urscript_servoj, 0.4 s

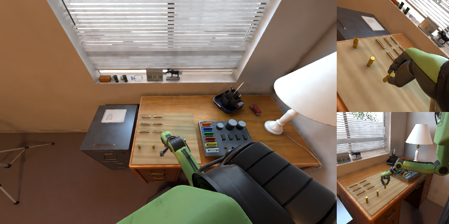R joints -14 2 106 -54 5, 413 -170 92, 3 1 -100, 100 -6 3, 7, tips 14 34 124, 24 57 126, 6 56 125, -10 40 60. Torso joints 854. Base. Head -28 52. Camera 117 -34 842, 54 -29 -79, -47 -88 0
servoj([-0.2405, 0.0411, 1.8584, -0.9463, 0.0858])
rq_move(235)
set_thumb([0.014, 0.034, 0.124])
set_index([0.024, 0.057, 0.126])
set_middle([0.006, 0.056, 0.125])
set_ring([-0.010, 0.040, 0.060])
set_torso([0.854])
set_base([0.000, 0.000, 0.0000])
set_head([-0.4877, 0.9067])

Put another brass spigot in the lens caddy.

servoj([-0.4049, 0.3036, 2.0360, -0.9749, 0.5052])
rq_move(255)
set_thumb([0.016, 0.050, 0.119])
set_index([0.022, 0.047, 0.122])
set_middle([0.006, 0.050, 0.122])
set_ring([-0.010, 0.042, 0.056])
set_base([0.000, 0.000, -0.0003])
set_head([-0.4854, 0.9068])
